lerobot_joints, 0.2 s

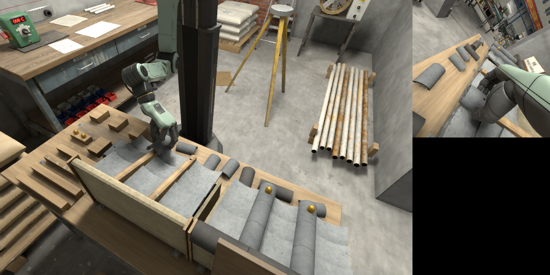R joints -23 9 106 30 -88 -73, 513 291 159, 31 2 -95, -11 99 -1, 45, tips 20 24 149, 31 89 150, 8 88 150, -13 52 68. Torso joints 715. Base. Camera 905 739 788, -59 -37 -72, -56 83 3
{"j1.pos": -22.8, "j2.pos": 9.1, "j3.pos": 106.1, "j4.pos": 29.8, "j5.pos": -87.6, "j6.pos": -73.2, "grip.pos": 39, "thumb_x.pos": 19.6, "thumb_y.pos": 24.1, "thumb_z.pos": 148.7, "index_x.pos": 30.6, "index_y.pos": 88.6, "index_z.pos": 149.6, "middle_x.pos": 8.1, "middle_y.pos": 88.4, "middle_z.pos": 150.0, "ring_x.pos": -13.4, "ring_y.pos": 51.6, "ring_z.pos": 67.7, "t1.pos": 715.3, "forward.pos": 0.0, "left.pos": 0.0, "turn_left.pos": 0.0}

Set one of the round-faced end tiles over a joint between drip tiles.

{"j1.pos": -22.9, "j2.pos": 9.0, "j3.pos": 105.0, "j4.pos": 29.3, "j5.pos": -86.4, "j6.pos": -74.0, "grip.pos": 27, "thumb_x.pos": 20.6, "thumb_y.pos": 42.9, "thumb_z.pos": 144.7, "index_x.pos": 29.7, "index_y.pos": 79.1, "index_z.pos": 147.9, "middle_x.pos": 7.8, "middle_y.pos": 78.4, "middle_z.pos": 147.5, "ring_x.pos": -13.3, "ring_y.pos": 50.8, "ring_z.pos": 68.2, "t1.pos": 715.4, "forward.pos": 0.1, "left.pos": 0.0, "turn_left.pos": 0.0}
